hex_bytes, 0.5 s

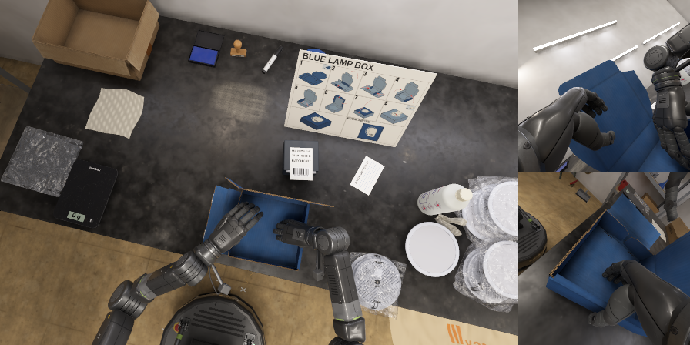R 119 1092 24, 8 100 0, -97 8 22, 78, tips 15 1 125, 21 93 126, 5 93 125, -13 94 122, -27 95 107. L -11 921 77, 57 63 53, -46 77 -43, 42, tips 15 -18 124, 21 -76 125, 4 -75 125, -12 -76 122, -28 -78 109. Base. Camera 1113, 0 97 23, 100 0 0

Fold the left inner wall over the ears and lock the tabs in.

80080080080080080030F7F97EF8008008008007FB80C8008008008008008008007EA74491C61778A78A79A80183A8008007CC8008007CC7FF8007D07FC7FF7CB800800800800
